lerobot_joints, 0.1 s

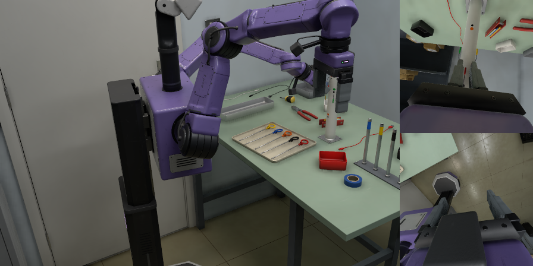R joints 161 -17 -64 83 71 -129 -11, 357 -449 477, 0 0 -100, 0 -100 0, 94. L joints 122 30 57 90 52 61 -122, 699 149 242, 76 4 -65, -6 100 0, 18. Torso joints 703. Base. Camera -170 -1299 882, 20 87 -45, 96 -26 -6
{"right_j1.pos": 161.3, "right_j2.pos": -17.1, "right_j3.pos": -64.4, "right_j4.pos": 82.9, "right_j5.pos": 71.3, "right_j6.pos": -129.2, "right_j7.pos": -10.7, "right_grip.pos": 100, "left_j1.pos": 121.5, "left_j2.pos": 29.8, "left_j3.pos": 57.4, "left_j4.pos": 89.5, "left_j5.pos": 52.4, "left_j6.pos": 60.9, "left_j7.pos": -121.7, "left_grip.pos": 19, "t1.pos": 703.4, "forward.pos": 0.0, "left.pos": 0.0, "turn_left.pos": 0.0}

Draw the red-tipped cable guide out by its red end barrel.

{"right_j1.pos": 161.3, "right_j2.pos": -17.0, "right_j3.pos": -64.4, "right_j4.pos": 82.8, "right_j5.pos": 71.3, "right_j6.pos": -129.3, "right_j7.pos": -10.7, "right_grip.pos": 100, "left_j1.pos": 120.7, "left_j2.pos": 29.1, "left_j3.pos": 57.6, "left_j4.pos": 87.7, "left_j5.pos": 52.9, "left_j6.pos": 60.2, "left_j7.pos": -122.3, "left_grip.pos": 19, "t1.pos": 703.4, "forward.pos": 0.0, "left.pos": 0.0, "turn_left.pos": 0.0}
